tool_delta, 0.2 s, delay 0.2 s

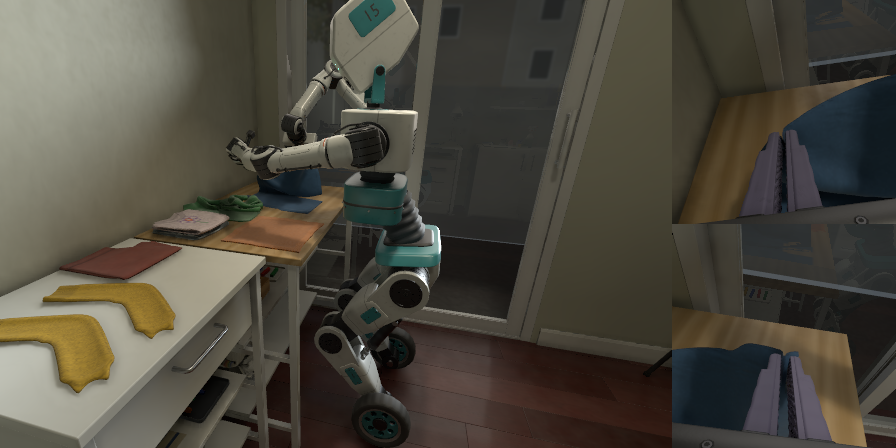R -107 217 1433, 19 56 81, 98 0 -22, 9. L -313 285 1473, 19 47 86, 98 0 -22, 6. Base. Camera 1163, 1 34 94, 100 -3 0

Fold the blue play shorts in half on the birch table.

R506508509498500502499 L508508515497500501499 B500500507
